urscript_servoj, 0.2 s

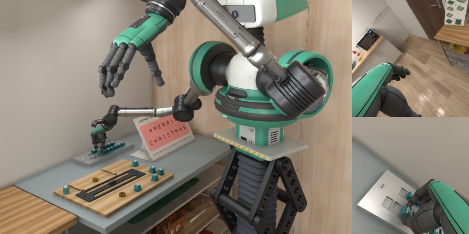R joints -8 41 36 69 17 -58 35, 293 -743 53, 0 1 -100, 35 -94 -1, 5, tips 18 32 124, 17 59 126, 6 45 62, -10 43 56, -22 42 51. L joints 98 38 -50 75 62 -103 26, 562 248 575, 0 0 -100, -100 0 0, 96, tips 15 12 123, 21 -106 124, 4 -106 125, -13 -107 122, -28 -104 102. Torso joints 423. Base. Camera 875 902 728, -51 -81 -29, -84 54 -3
servoj([-0.1404, 0.7133, 0.6281, 1.2102, 0.3012, -1.0076, 0.6184]) # right
rq_move(242) # right
set_thumb([0.018, 0.032, 0.124]) # right
set_index([0.017, 0.059, 0.126]) # right
set_middle([0.006, 0.045, 0.062]) # right
set_ring([-0.010, 0.043, 0.056]) # right
set_little([-0.022, 0.042, 0.051]) # right
servoj([1.7157, 0.6584, -0.8793, 1.3060, 1.0871, -1.7914, 0.4569]) # left
rq_move(0) # left
set_thumb([0.015, 0.012, 0.123]) # left
set_index([0.021, -0.106, 0.124]) # left
set_middle([0.004, -0.106, 0.125]) # left
set_ring([-0.013, -0.107, 0.122]) # left
set_little([-0.028, -0.104, 0.102]) # left
set_torso([0.423])
set_base([0.000, 0.000, 0.0000])

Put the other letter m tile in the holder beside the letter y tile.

servoj([-0.1322, 0.7181, 0.6248, 1.1865, 0.3044, -0.9933, 0.6112]) # right
rq_move(255) # right
set_thumb([0.020, 0.049, 0.118]) # right
set_index([0.019, 0.042, 0.119]) # right
set_base([0.000, 0.000, -0.0003])
